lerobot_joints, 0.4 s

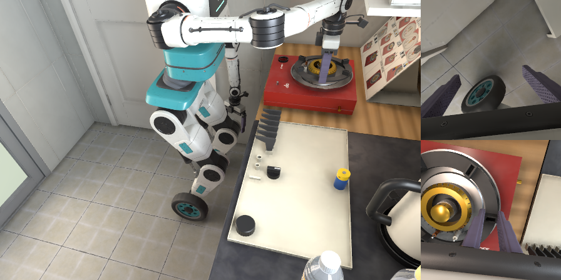R joints 98 11 -98 72 -82 87 -121, 525 -36 906, 0 -1 -100, 2 -100 1, 25. L joints 6 19 -95 22 107 -6 50, 100 318 288, -2 -6 -100, 88 -48 1, 128. Torso joints 319. Base. Camera 463 -1016 1512, -27 67 -69, 95 30 -8
{"right_j1.pos": 97.5, "right_j2.pos": 11.1, "right_j3.pos": -97.8, "right_j4.pos": 71.7, "right_j5.pos": -81.6, "right_j6.pos": 86.8, "right_j7.pos": -121.2, "right_grip.pos": 19, "left_j1.pos": 6.2, "left_j2.pos": 19.3, "left_j3.pos": -94.5, "left_j4.pos": 21.5, "left_j5.pos": 106.6, "left_j6.pos": -6.1, "left_j7.pos": 49.5, "left_grip.pos": 100, "t1.pos": 318.7, "forward.pos": 0.0, "left.pos": 0.0, "turn_left.pos": 0.0}

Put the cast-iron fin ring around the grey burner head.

{"right_j1.pos": 97.2, "right_j2.pos": 12.1, "right_j3.pos": -97.5, "right_j4.pos": 72.5, "right_j5.pos": -81.4, "right_j6.pos": 86.1, "right_j7.pos": -121.2, "right_grip.pos": 0, "left_j1.pos": 6.2, "left_j2.pos": 19.3, "left_j3.pos": -94.3, "left_j4.pos": 21.4, "left_j5.pos": 106.7, "left_j6.pos": -6.1, "left_j7.pos": 49.2, "left_grip.pos": 100, "t1.pos": 318.9, "forward.pos": -0.1, "left.pos": 0.0, "turn_left.pos": 0.0}
